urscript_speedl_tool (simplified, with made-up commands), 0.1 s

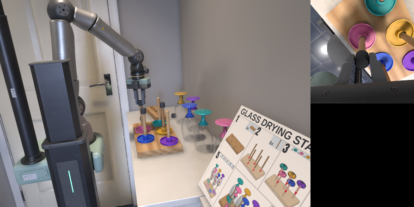R -98 304 1079, 0 100 0, 93 0 -36, 24. Base. Camera 489, -2 28 96, 100 8 0

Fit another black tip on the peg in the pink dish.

speedl(in_tool([0.000, 0.000, 0.019, 0.00, 0.00, 0.00]), a=5)
rq_move(255)
set_base([0.000, 0.000, 0.00])
